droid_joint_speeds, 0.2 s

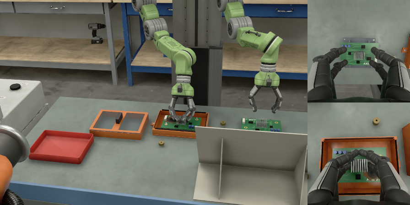R joints -35 -34 73 51 3 -77 151, 488 1 50, 50 0 -86, 0 -100 0, 0, tips 19 -6 146, 18 7 146, -18 27 147, -18 -25 147. L joints 22 -35 82 56 41 -111 104, 472 333 119, 24 0 -97, 0 -100 0, 56, tips 19 36 147, 18 -36 147, -18 -36 146, -18 36 147. Torso joints 817. Base. Camera 1821 212 917, -84 -20 -50, -21 98 -5

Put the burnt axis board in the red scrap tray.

[0.00, -0.09, 0.16, 0.09, 0.09, -0.19, 0.01, 1.00, 0.000, 0.000, 0.000, 0.000, 0.000, 0.000, 0.000, 0.000, 0.000, 0.000, 0.000, 0.000, 0.00, -0.01, 0.00, 0.00, 0.00, 0.00, 0.00, 0.56, 0.000, 0.000, 0.000, 0.000, 0.000, 0.000, 0.000, 0.000, 0.000, 0.000, 0.000, 0.000, 0.000, 0.000, 0.000, 0.00]
